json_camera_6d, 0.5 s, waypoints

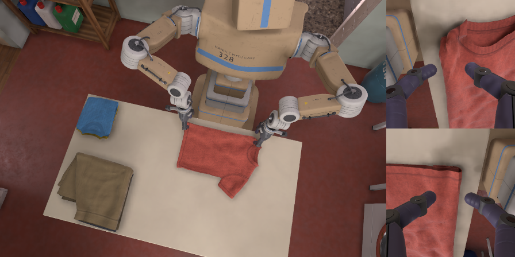R -21 -34 1240, 12 37 92, 24 -91 33, 36, tips 0 -26 146, 0 26 146. L 295 38 1221, -15 30 94, -24 91 -33, 35, tips 0 26 146, 0 -26 147. Base. Camera 1263, 0 -27 -96
{"right": {"position": [-0.021, -0.034, 1.240], "rotation": [-0.964, -0.181, 0.193, 0.237, -0.913, 0.332], "gripper": 0.036, "thumb": [0.000, -0.026, 0.146], "index": [0.000, 0.026, 0.146]}, "left": {"position": [0.295, 0.038, 1.221], "rotation": [0.959, 0.274, 0.069, -0.237, 0.913, -0.333], "gripper": 0.035, "thumb": [0.000, 0.026, 0.146], "index": [0.000, -0.026, 0.147]}, "base": [0.000, 0.000, 0.000]}

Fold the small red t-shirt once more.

{"right": {"position": [-0.025, -0.024, 1.231], "rotation": [-0.963, -0.190, 0.190, 0.237, -0.934, 0.266], "gripper": 0.036, "thumb": [0.000, -0.026, 0.146], "index": [0.000, 0.026, 0.147]}, "left": {"position": [0.293, 0.050, 1.212], "rotation": [0.962, 0.264, 0.074, -0.236, 0.935, -0.265], "gripper": 0.035, "thumb": [0.000, 0.027, 0.146], "index": [0.000, -0.026, 0.147]}, "base": [0.000, 0.000, 0.000]}
